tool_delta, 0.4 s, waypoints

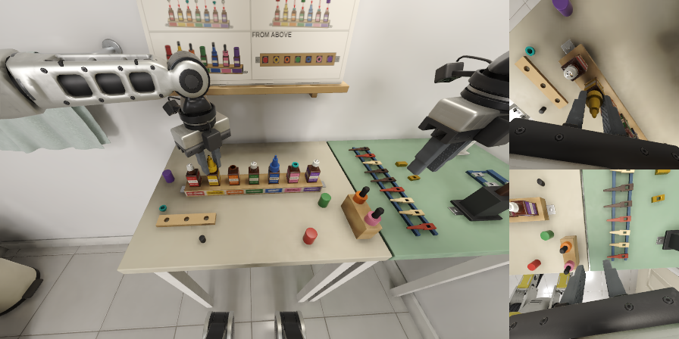R 318 217 228, 0 100 1, 98 0 22, 30. L -110 297 312, 0 100 0, 71 0 70, 25. Base. Head 0 45. Camera 390, 0 71 71, 100 0 0

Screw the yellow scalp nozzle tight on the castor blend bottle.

R500500500 L500500500500500606488 B500500500
